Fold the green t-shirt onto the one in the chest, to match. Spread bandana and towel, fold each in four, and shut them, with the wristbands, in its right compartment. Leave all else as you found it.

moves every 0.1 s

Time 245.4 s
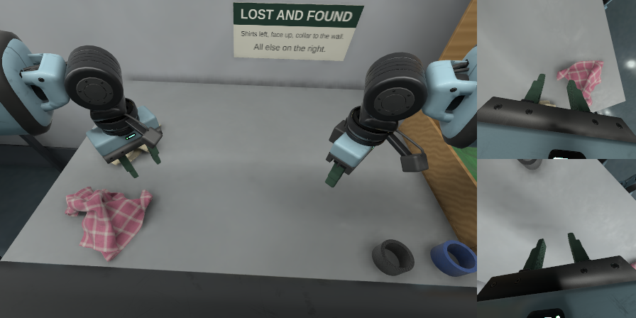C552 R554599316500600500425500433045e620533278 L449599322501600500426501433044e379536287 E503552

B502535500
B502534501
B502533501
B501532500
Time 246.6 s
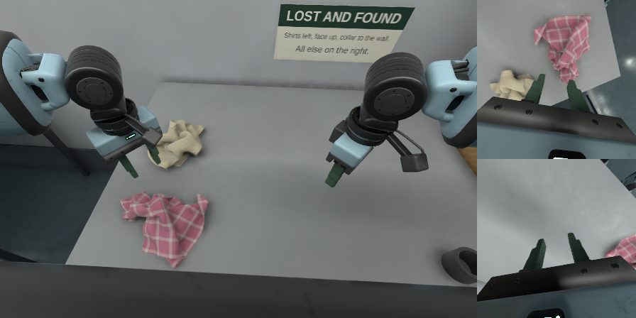C552 R554599316500600500425500433045e620533278 L449599322501600500426500433044e379536287 E503552

B501523500
B501522500
B501521500
B501520500
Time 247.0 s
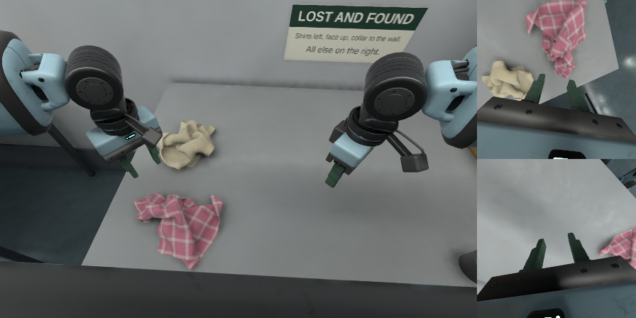C552 R554599316500600500425500433045e620533278 L449599322501600500426501433044e379536287 E503552

B501519500
B501518501
B500517501
B500515500
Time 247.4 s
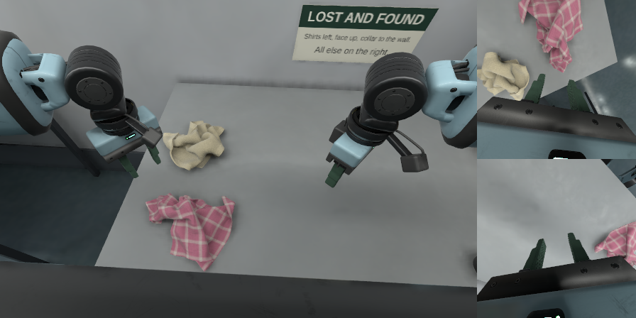C552 R554599316500600500425500433045e619533278 L449599322501600500426501433044e378536287 E503552

B501514500
B501513500
B500511500
B500510500
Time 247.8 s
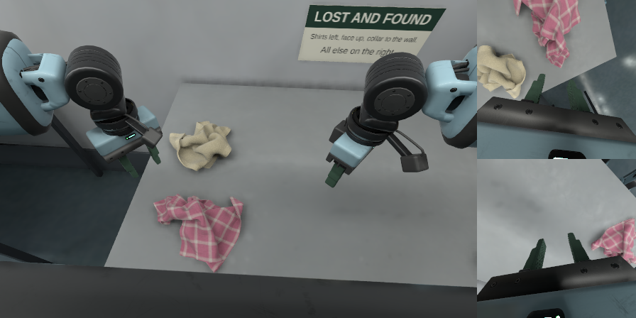C552 R554599316500600500425500433045e619533278 L449599322501600500426501433044e379536287 E503552

B501509500
B501507500
B500506500
B500505500
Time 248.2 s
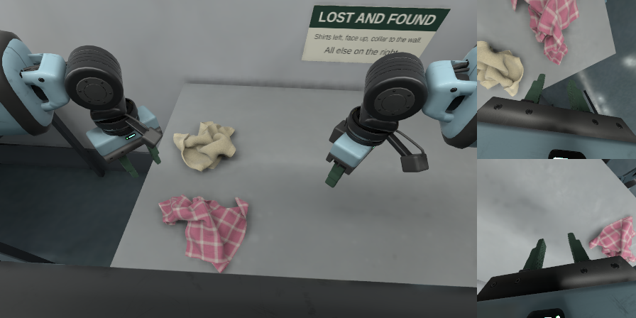C552 R554599316500600500425500433045e620533278 L449599322501600500426500433044e379536287 E503552

hold
B500502500
hold
hold
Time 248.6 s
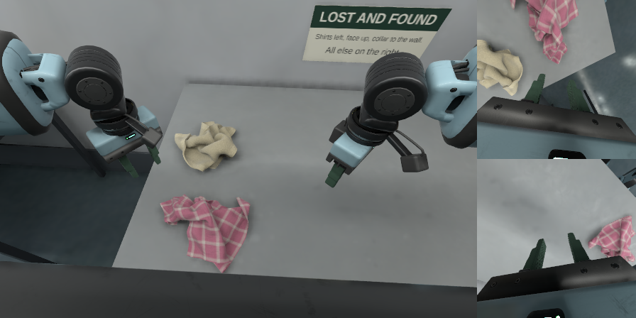C552 R554599316500600500425500433045e620533278 L449599322501600500426500433044e379536287 E503552

B500501500
B500502500
B500504500
B500505500
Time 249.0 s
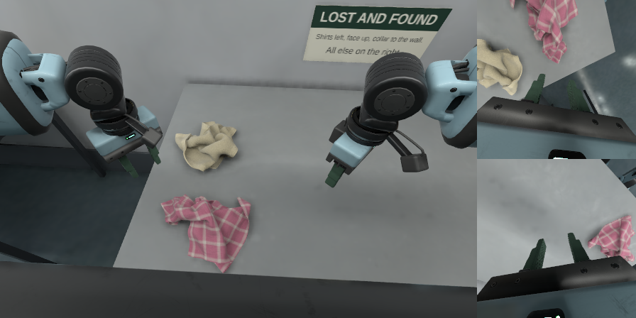C552 R554599316500600500425500433045e619533278 L449599322501600500426500433044e379536287 E503552

B500505500
B501506501
B501507501
B500507500
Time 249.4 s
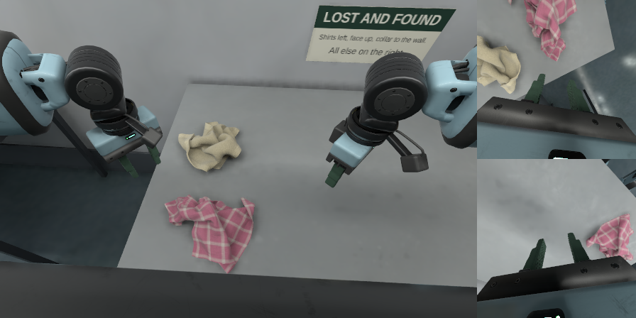C552 R554599316500600500425500433045e620533278 L449599322501600500426500433044e379536287 E503552

B500508500
B500508500
B500509500
B501510500
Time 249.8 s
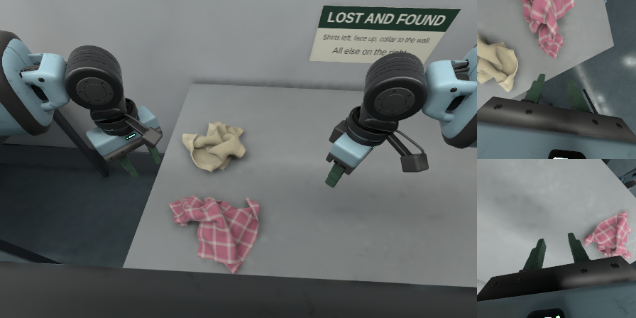C552 R554599316500600500425500433045e620533278 L449599322501600500426500433044e379536287 E503552

B501510500
B500510500
B500510500
B501511500
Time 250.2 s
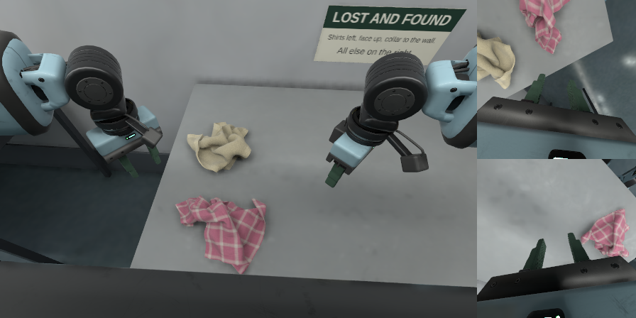C552 R554599316500600500425500433045e620533278 L449599322501600500426500433044e379536287 E503552

B501511500
B500511500
B500510500
B501510500
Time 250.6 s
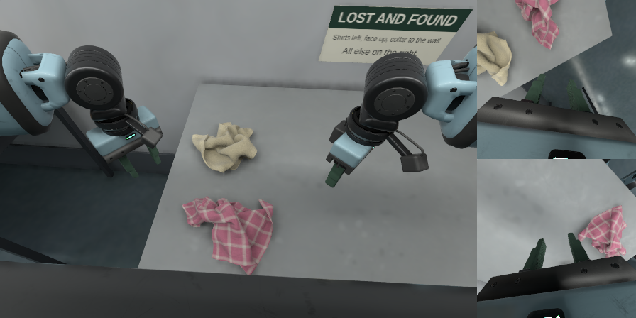C552 R554599316500600500425500433045e620533278 L449599322501600500426501433044e380536287 E503552

B501510501
B500510501
B500509500
B500509500
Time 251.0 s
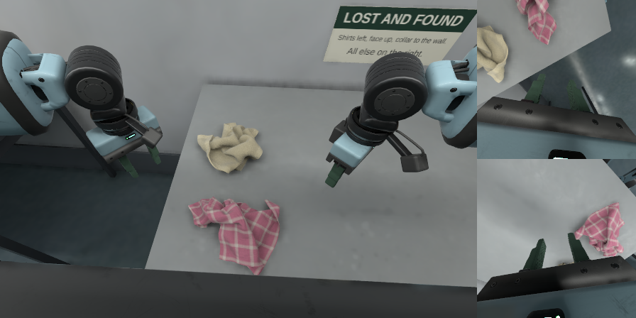C552 R554599316500600500425500433045e620533278 L449599322501600500426501433044e380536287 E503552

B500508500
B501507500
B501507500
B500506500
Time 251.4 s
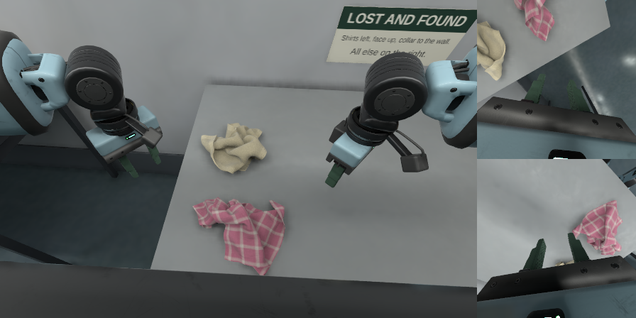C552 R554599316500600500425500433045e620533278 L449599322501600500426500433044e379536287 E503552

B500505500
B500505500
B500504500
B500503500
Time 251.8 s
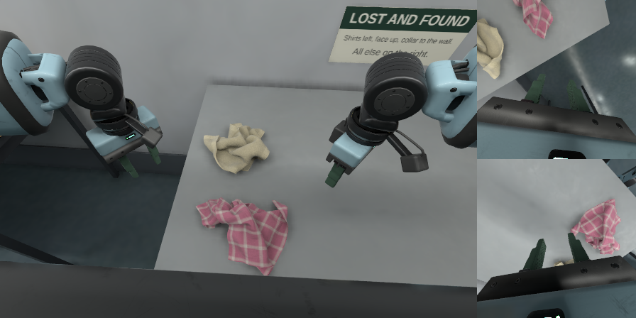C552 R554599316500600500425500433045e620533278 L449599322501600500426501433044e379536287 E503552

hold
hold
hold
hold
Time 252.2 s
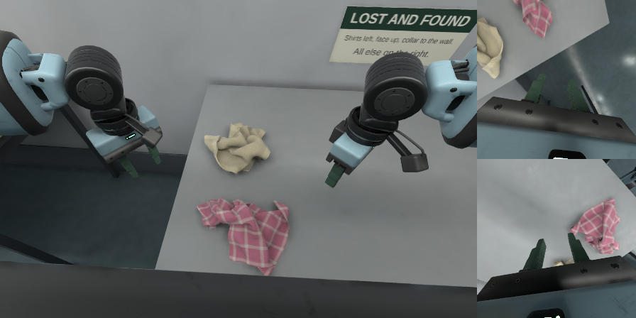C552 R554599316500600500425500433045e620533278 L449599322501600500426500433044e379536287 E503552

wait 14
E499499
E493493
E488488
E488488
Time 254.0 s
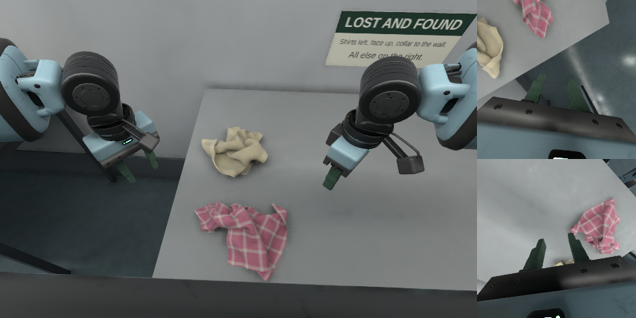C551 R552599317500600500427500432045e619533280 L447599320501600500427500431044e378536284 E502550

hold
hold
hold
hold
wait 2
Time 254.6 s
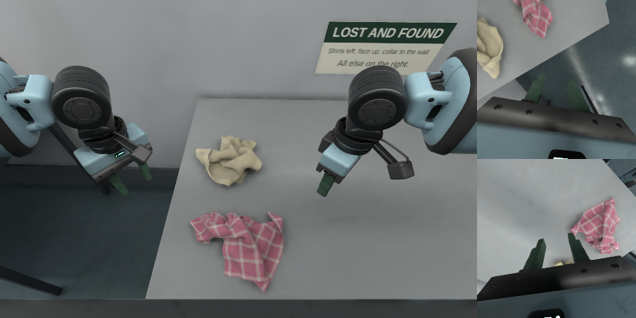C549 R549600318500600500429500430045e617534283 L445600319501600500429500429044e377537281 E500549

R498501500500496500500 L504501498500507500500
R497502501500492500500 L508502496500515500500
R497503501500491500500 L510502495500518500500
R496503501500491500500 L510502495500518500500
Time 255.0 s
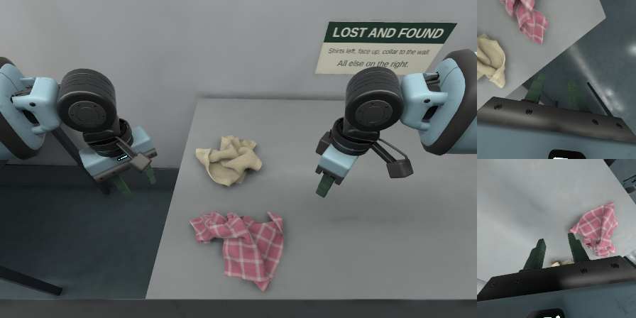C549 R549601318500600500435500424045e617535284 L447600317501600500418500443044e378537282 E500549

R496503501500491500500 L509501495500517500500
R496503501500491500500 L509501496500517500500
R496503501500490500500 L510502496500518500500
R497503502500490500500 L510502495500518500500
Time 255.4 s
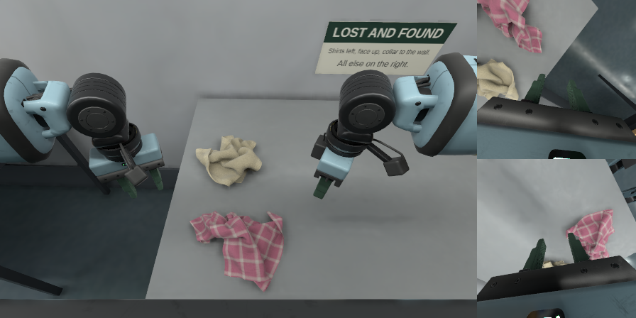C549 R547602318500600500445500416045e615536285 L451601315500600500407500464044e380538284 E500549

R497503502500491500500 L509502495500517500500e506497505
R496502501500491500500 L509502495500517500500
R496502501500491500500 L510502495500517500500
R496503501500491500500 L510502495500517500500
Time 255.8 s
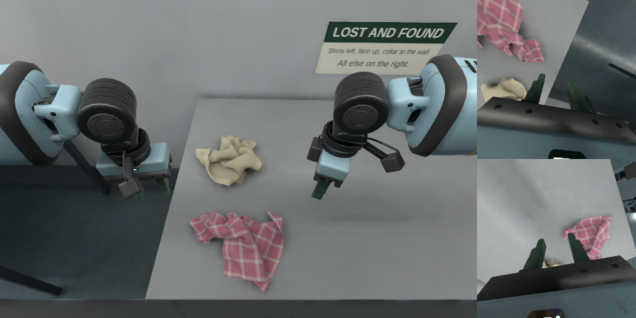C549 R545603319500600500460500409045e614536287 L456602313500600500400500493044e383537287 E500549

R496503501500491500500 L509502496500517500500
R497503501500491500500 L509502496500517500500
R497503501500491500500e497498502 L510502495500518500500
R496503501500491500500 L510502495500518500500
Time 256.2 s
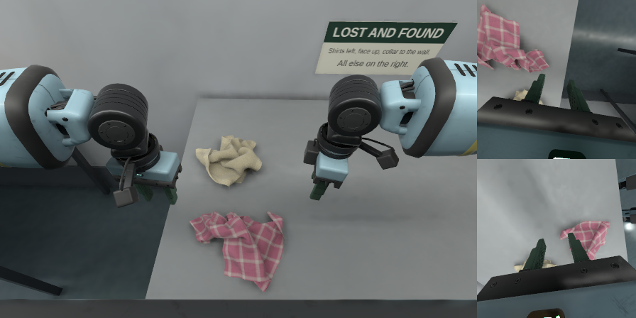C549 R544604319500600500473500404045e612537288 L460603311500600500402500520044e386538289 E500549

R496502501500491500500 L509501495500517500500
R497503501500491500500 L509502495500517500500
R497503501500491500500 L510502495500517500500
R496503501500491500500 L510502496500517500500e507498505
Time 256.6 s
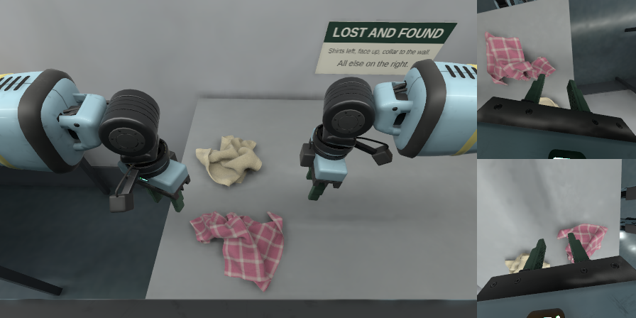C549 R542606320500600500487500401045e611537289 L464604308500600500411500545044e389539291 E500549

R496503501500491500500 L509502496500517500500e507497505
R497503501500491500500 L509501495500517500500
R497503501500491500500 L509502495500518500500
R496502501500491500500 L510502495500518500500
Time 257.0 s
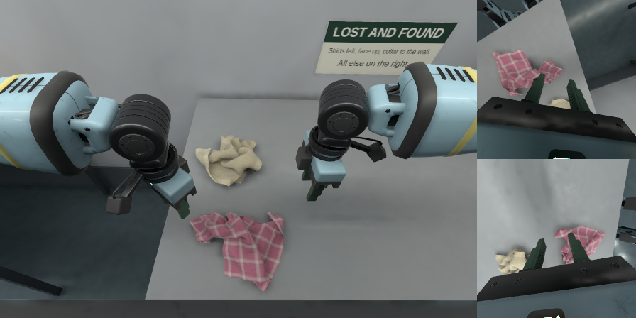C549 R541607320500600500500500400045e610538290 L468604306500600500426500567044e392538293 E500549

R495504501500491500500 L509504494500517500500
R494506501500491500500 L509506494500516500500
R493507501500492500500 L509508493500517500500
R493507501500492500500 L508508493500517500500
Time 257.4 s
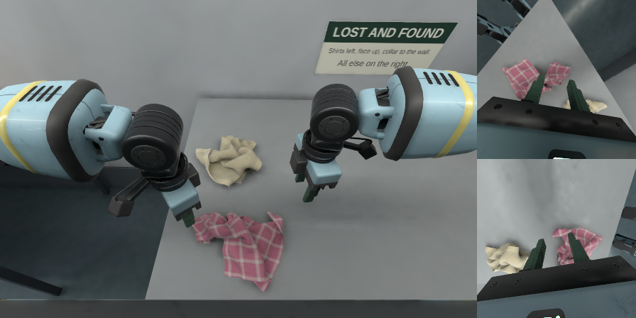C549 R538609321500600500514500401045e607539291 L472607303500600500446500584044e396540295 E500549

R494506501500491500500 L508508493500517500500
R494506501500491500500 L509508493500516500500e508501504
R494507501500492500500 L509507493500516500500e509500504
R493507501500492500500 L509507493500517500500e508502504
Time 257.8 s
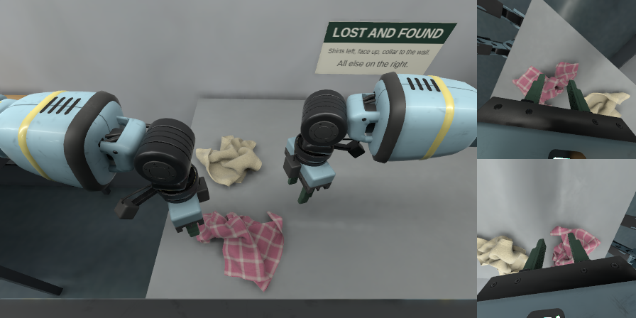C549 R535612322500600500527500404045e605541293 L476610301500600500469500595044e400541298 E500549

R494507501500492500500 L508508493500517500500e508505504
R493506501500492500500 L509508494500517500500e509504505
R493506500500491500500 L509508493500517500500
R494507501500491500500 L509507493500516500500
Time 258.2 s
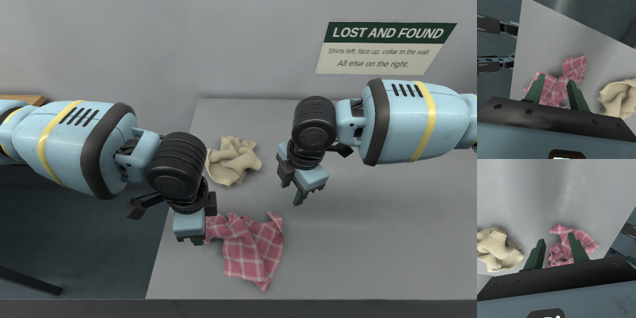C549 R533615322500600500537500407045e602543295 L479614298500600500492500600044e404543299 E500549

R494506502500492501500 L509506494500516500500
R493507501500492500500e494500503 L508508494500517500500
R493506501501491500500 L508508493500517500500
R494505501501491500500 L508508493500517500500
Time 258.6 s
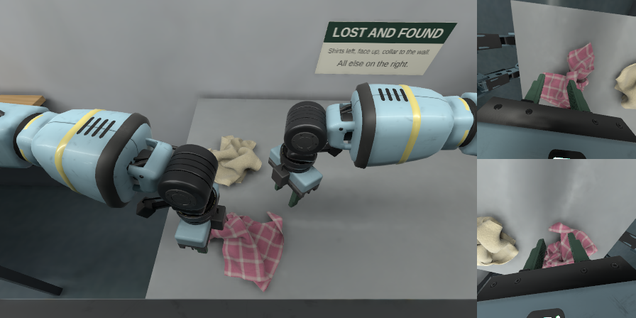C549 R529618322500600500551500414045e599543296 L483617295500600500520500598044e408545301 E500549

R494507500500492500500 L509508493500517500500
R494507501500492500500 L509507493500516500500
R493507501500492500500 L509507493500516499500
R493506501500492500500 L509507493500517499500
